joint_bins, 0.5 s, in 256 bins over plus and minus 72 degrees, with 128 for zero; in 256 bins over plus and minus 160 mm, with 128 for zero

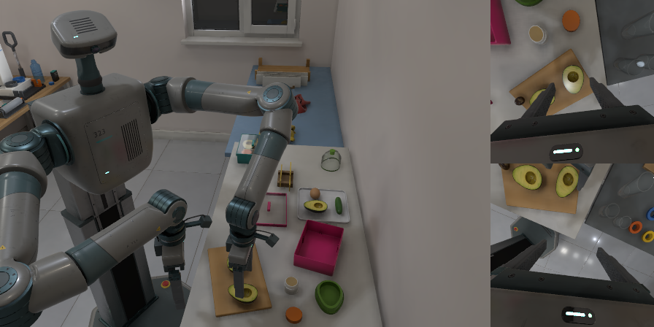R joints 85 37 -90 125 84 -90 43, 481 -138 176, 0 0 -100, 70 -71 0, 128. L joints 100 12 -123 97 -83 58 -77, 573 19 94, 0 0 -100, 38 -93 0, 87. Torso joints 821. Base. Camera 1018 -550 989, -50 66 -56, 80 59 -2

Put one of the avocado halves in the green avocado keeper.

128 128 128 128 128 128 128 255 122 125 124 123 124 124 125 174 128 128 128 128
